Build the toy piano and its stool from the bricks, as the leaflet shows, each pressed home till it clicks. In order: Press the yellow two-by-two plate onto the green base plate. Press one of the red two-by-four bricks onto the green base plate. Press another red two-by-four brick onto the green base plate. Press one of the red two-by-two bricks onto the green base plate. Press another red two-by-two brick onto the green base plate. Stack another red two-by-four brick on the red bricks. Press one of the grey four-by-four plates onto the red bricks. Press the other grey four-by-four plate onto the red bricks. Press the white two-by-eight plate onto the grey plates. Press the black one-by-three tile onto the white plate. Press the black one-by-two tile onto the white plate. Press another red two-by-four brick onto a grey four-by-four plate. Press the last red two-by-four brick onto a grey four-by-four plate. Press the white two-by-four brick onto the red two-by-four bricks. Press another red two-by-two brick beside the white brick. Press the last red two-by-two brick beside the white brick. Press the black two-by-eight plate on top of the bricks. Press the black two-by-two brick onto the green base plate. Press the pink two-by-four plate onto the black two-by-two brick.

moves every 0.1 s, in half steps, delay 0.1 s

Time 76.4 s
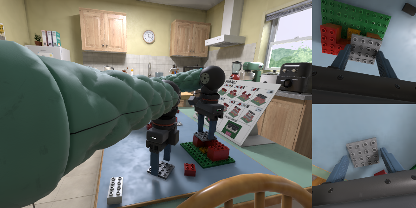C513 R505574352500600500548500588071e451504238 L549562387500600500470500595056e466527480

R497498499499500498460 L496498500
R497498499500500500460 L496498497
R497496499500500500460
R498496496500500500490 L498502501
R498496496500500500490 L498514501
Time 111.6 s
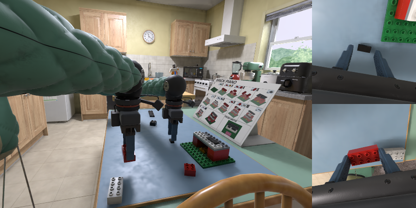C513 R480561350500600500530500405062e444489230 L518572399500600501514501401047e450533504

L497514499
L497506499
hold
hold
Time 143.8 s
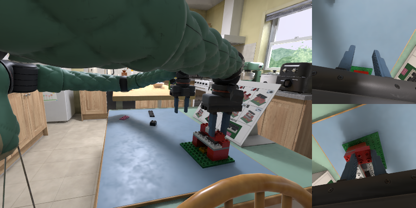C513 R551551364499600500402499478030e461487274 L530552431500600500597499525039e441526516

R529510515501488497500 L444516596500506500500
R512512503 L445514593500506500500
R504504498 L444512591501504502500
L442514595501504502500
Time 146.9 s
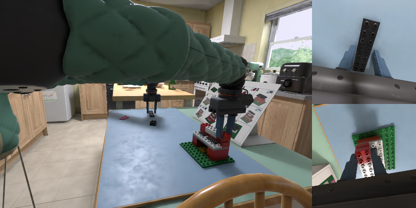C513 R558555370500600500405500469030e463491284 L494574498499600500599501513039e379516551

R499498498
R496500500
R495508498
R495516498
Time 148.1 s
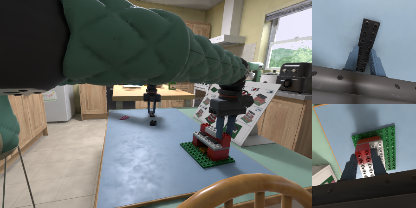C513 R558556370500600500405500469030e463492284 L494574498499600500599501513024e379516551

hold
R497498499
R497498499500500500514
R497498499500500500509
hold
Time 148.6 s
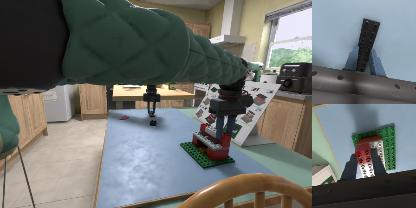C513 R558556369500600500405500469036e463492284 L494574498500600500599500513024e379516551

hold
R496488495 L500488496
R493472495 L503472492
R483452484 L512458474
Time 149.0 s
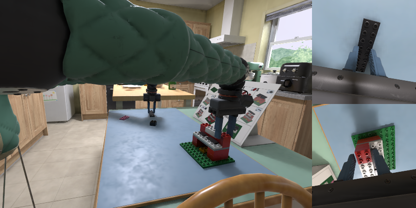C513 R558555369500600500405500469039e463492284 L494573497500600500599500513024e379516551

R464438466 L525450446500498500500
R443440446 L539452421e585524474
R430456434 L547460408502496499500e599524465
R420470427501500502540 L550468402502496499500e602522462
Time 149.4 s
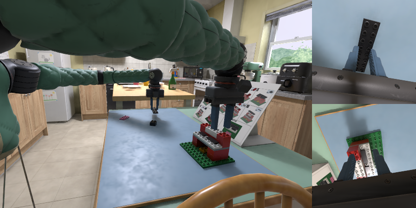C513 R550544362501600500405501469039e460485274 L500564486500600500599500514024e388518549

R417480425501500502540 L551474400500496500500e603524457
R414484424501502502540e468488411 L552474401500496500500e604528449
R417482425501502502537 L550474402500494500500e603526446
R415484426 L550474400499494498500
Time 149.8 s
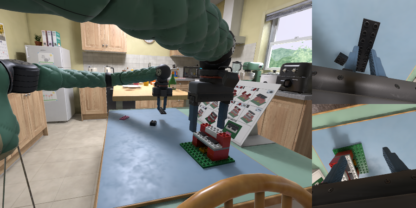C513 R533540347501600500405501470091e453480252 L511559466499600500598501517024e407522541

R417484425 L550474402
R417484425 L550474402500496500500
R417484425 L550474402500496500500
R425486432 L550476402502496499500
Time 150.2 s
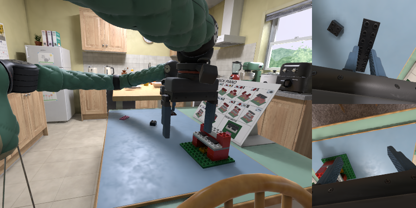C513 R517538332501600500405501470100e442477232 L521554445499600500598501521024e426525528

R435486443 L550476400501496497500e590502421
R450490456 L551474400499494498500e587496418
R465494468 L552472401
R480494481 L550474402500496500500
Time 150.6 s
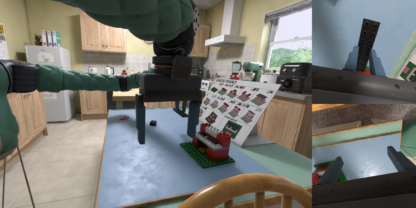C513 R505536322500600500405500470100e432476219 L532550425500600500597500524024e443525514

R490496494 L549476403502496499500e576478410
L550474400499496498500e572464410
L551472400499496498500e566464408
L550476400499496498500
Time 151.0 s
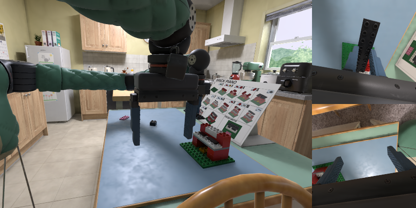C513 R503535321500600500405500470100e430476216 L542545405499600500596501527024e457521497

L549482403501496497500
L543494415501496497500
L535512430500496500500
L523524456500496500500
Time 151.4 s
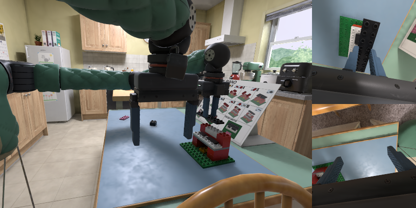C513 R503535320500600500405500470100e430476217 L552543386500600501596500529024e468517479

L509528478
L501518493
hold
hold
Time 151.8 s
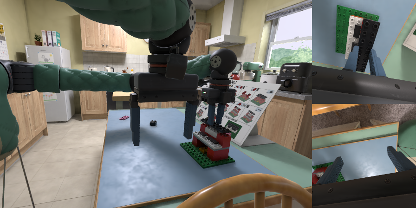C513 R503535321500600500405500470100e430476217 L554548382500600500595500531024e470519473

L497498499
hold
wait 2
R498498501 L498498501
L499498503
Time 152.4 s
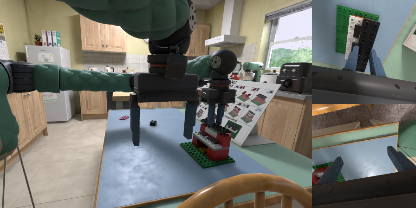C513 R503536320500600500405500470100e430476216 L554549382500600500595500531024e470520473

hold
hold
hold
L497504495
L497510490499498498500
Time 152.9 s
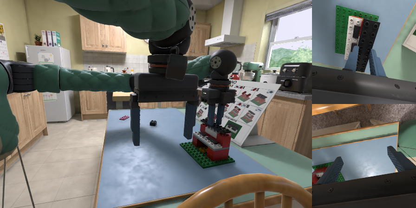C513 R503536321500600500405500470100e430476217 L554549382500600500595500531024e470520473

L497508488
L498500492
L501500497
L501498502
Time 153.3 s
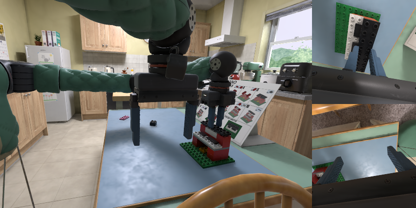C513 R503536321500600500405500470100e431476217 L554550380501600500595499531024e470521472

L497498504
L494502501
L496522500e503508492
L498542501e504518489
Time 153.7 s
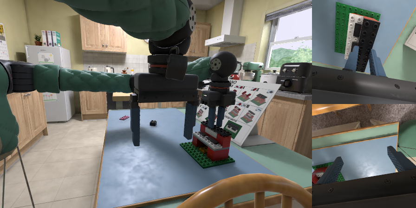C513 R503536320500600500405500470100e430476217 L554550380501600500595499532024e470521472

L498548501
L498548501
L498522501
L498500501
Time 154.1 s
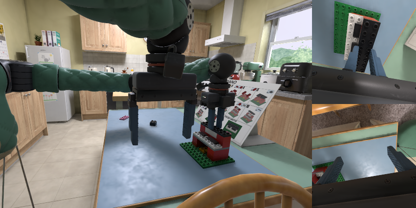C513 R503535320500600500405500470100e431476217 L554552380502600500595498532025e470521473

L498496501
hold
L496496500
hold
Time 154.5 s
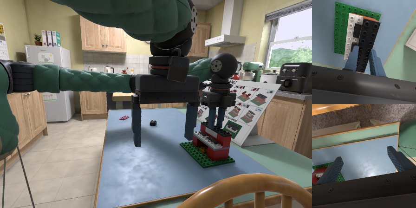C513 R504536321500600500405500470100e431476217 L555552381500600500595500531024e470521472

hold
hold
L498494501500500500514
L498494501500500500509
hold
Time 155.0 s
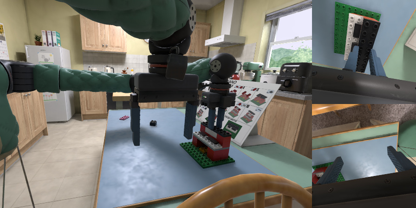C513 R503536321500600500405500470100e430476217 L554552381500600500595499532024e470521473

L497496499
L496492500
L492480506
L479468521500502500500
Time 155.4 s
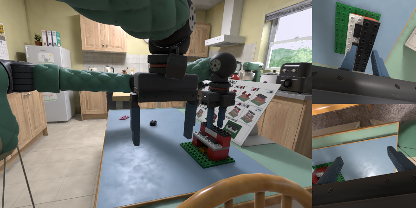C513 R503536321500600500405500470100e430476217 L554551381500600500595500532033e470521473

L456470546500508500500
L436482569500514500500e466504568
L427500582500518500500e453512583
L423510589501520502514e448512585
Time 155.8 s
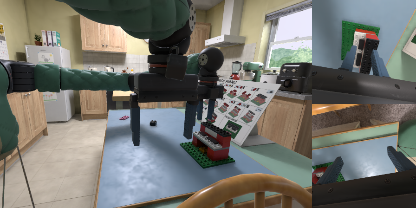C513 R503536321500600500405500470100e431476217 L545546391501600500597499525033e466520483

L422516587501522502500
L422516587501522502500
L421514585501522502500
L423514584501522502500
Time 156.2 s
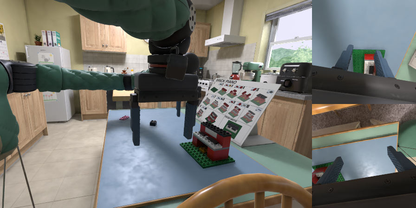C513 R503536321500600500405500470100e430476217 L530550409501600500599499510047e453522503

L422514587499522503500
L420516588499522503500e419504577
L420516588500524500500e414500575
L421518585500524500500e413500569
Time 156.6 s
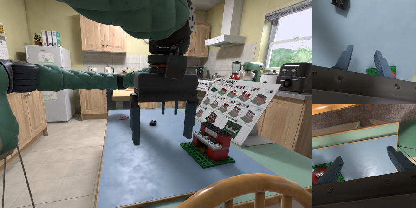C513 R503536321500600500405500470100e431476217 L515553427500600500600500495047e437523520

L424524581501522502500e416500561
L434530570501520502500
L450538553501518502500
L466542536500514500500
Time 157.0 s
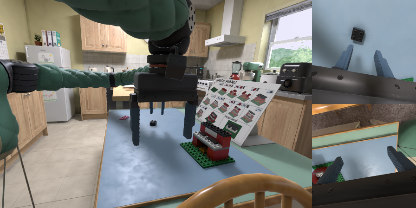C513 R503536321500600500405500470100e430476216 L501559444500600500598500479047e418522534

L482534518500508500500
L492524506
hold
hold
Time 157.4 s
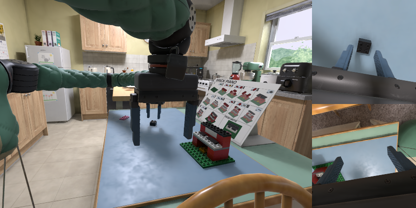C513 R503536321500600500405500470100e431476216 L498566447500600500597500474047e411523538

hold
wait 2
L498496496
hold
hold
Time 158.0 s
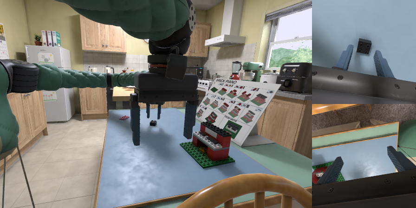C513 R503536321500600500405500470100e431476217 L498566447500600500597500474047e411523539

hold
L497508499
L497520499
L496526497
L498524496
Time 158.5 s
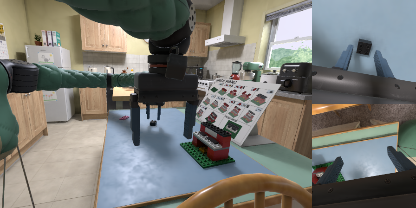C513 R503536321500600500405500470100e431476217 L498568447500600500597500474047e411523538

L499516498
L499508498
hold
hold
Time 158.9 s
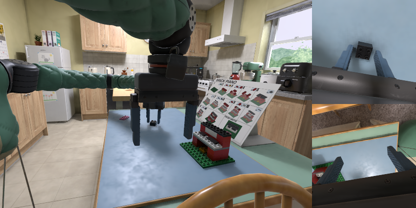C513 R503536321500600500405500470100e431476217 L498573447500600500597500474047e411525538

L497496499500500500460
L497496499500500500460
L497496499500500500461
hold
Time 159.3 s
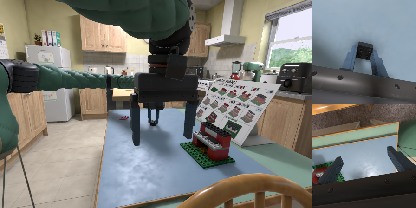C513 R503536321500600500405500470100e431476217 L498573447500600500597500474031e411525538

L499494498
L500480496
L504462489500502500500
L516448468500508500500
L529442441500516500500e569498460
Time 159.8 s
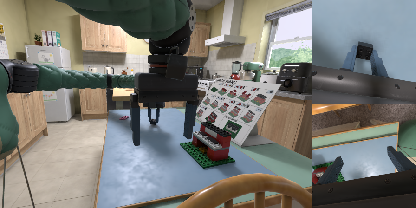C513 R503536321500600500405500470100e431476216 L498570446500600500596500474030e412524538

L541456420500526500500e588504444
L549472408502534499500e598506432
L549490405502536499500
L550492402500538500500
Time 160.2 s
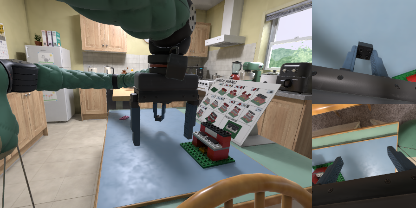C513 R503536321500600500405500470100e431476216 L506561432500600500591500458030e427524528

L549494405500538500500
L550494402499538498500
L550494402499538498500
L550494402499538498500e575504412
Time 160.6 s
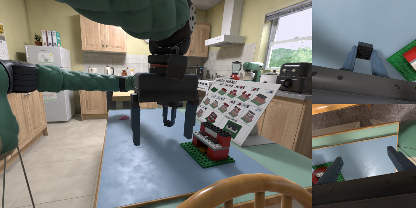C513 R503536321500600500405500470100e431476217 L517561412500600500576500435030e444526512

L550494402499538498500e574500406
L550494402499538498500e571498403
L550500407499538498500
L549506408501538497500
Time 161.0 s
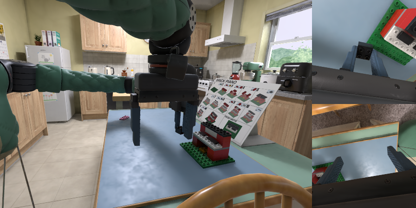C513 R503536321500600500405500470100e431476217 L527560392500600500556500417030e457526495

L538522426502532499500
L527532445500528500500
L515534471499518498500
L505526487499506498500
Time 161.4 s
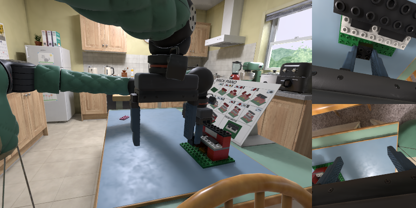C513 R503536321500600500405500470100e431476217 L536565376499600500534501406030e466527480

L499512498
hold
hold
hold
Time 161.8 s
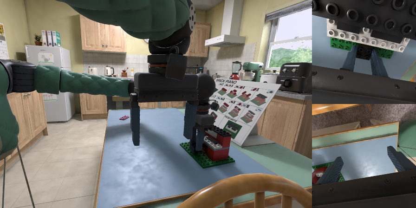C513 R503536321500600500405500470100e430476217 L536568374500600500532500405030e467529479

hold
hold
L498498501
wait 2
L498496501
hold
L497498499
L493506499
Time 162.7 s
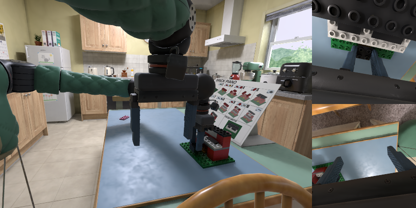C513 R503536321500600500405500470100e431476217 L536569375500600500532500405030e466529479

L490512498
L489510501
L491502500
L496500497
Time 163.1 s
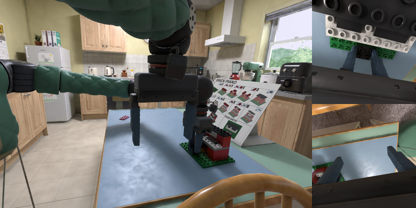C513 R503536321500600500405500470100e431476217 L535570375501600500532500405030e466530480

L501500497501500502500
L500498500
L499500503
L499508503
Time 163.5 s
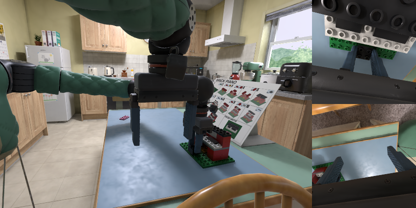C513 R503536321500600500405500470100e431476217 L535571374500600500532500405030e466530479

L498516501
L498518501
L498514501
L498508501e505502491
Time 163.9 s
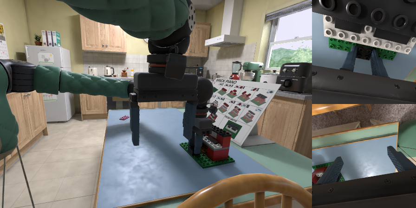C513 R503535321500600500405500470100e431476217 L535571374500600500532500405030e466531479

L498500501
hold
L498498501
hold
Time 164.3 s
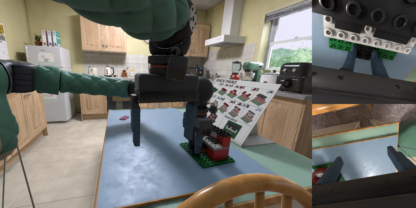C513 R503536321500600500405500470100e431476217 L535571374500600500532500405030e466530480

hold
L498498501500500500515
L498498501500500500509
hold
hold
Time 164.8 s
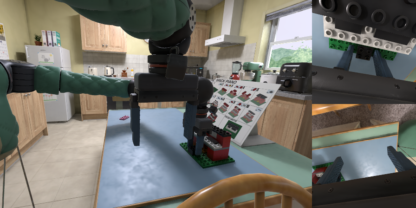C513 R503536321500600500405500470100e431476217 L535572375500600500532500405045e466530480

L497494499
L496480500
L493462503
L481440520500502500500
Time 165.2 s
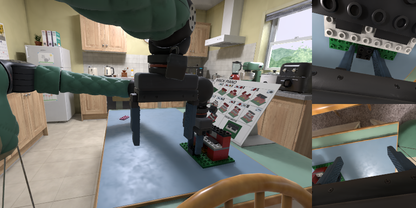C513 R503536321500600500405500470100e431476217 L535571375500600500532500405039e466530480

L466430539500506500500
L446442559500512500500
L433468573500516500540e461490566
L427490582500516500500e449496578
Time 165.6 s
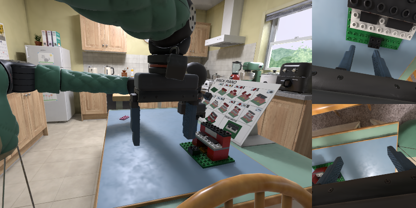C513 R503536321500600500405500470100e431476217 L529559382500600500528500404039e463526487

L425500583500516500500
L427508582501516502500
L426506580501518502500
L427504580501518502500
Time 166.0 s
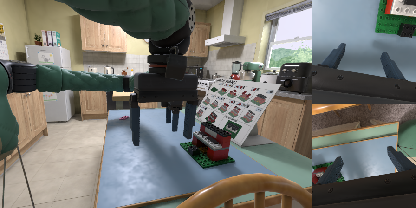C513 R503536321500600500405500470100e431476217 L515559399501600500516500401079e450525506

L426504580501516502500
L425504583501516502500
L425506583501516502500e420490568
L427504580500516500500
